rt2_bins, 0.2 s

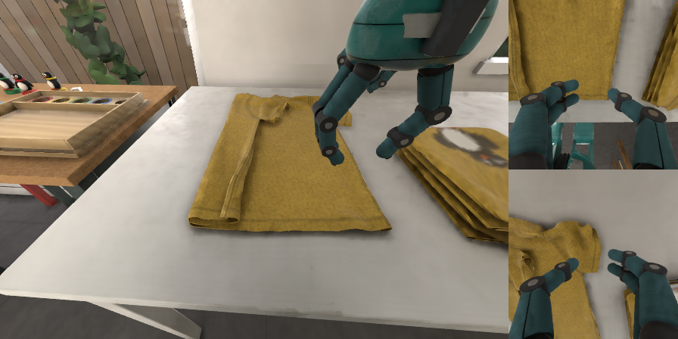R 648 -218 88, 14 1 -99, -20 -98 -4, 42, tips 0 -30 145, 12 29 146, -12 29 146. L 369 -114 92, 3 -6 -100, 0 -100 6, 42, tips 0 30 146, 12 -29 146, -12 -29 146. Base. Head 3 42. Camera 188 4 214, 74 4 -67, 5 -100 0

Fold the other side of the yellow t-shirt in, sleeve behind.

0 140 131 120 123 127 122 170 128 128 128 128 128 128 128 128 128 113 109 118 136 130 128 171 128 128 128 128 128 128 128 128 128 128 128 128 128 128
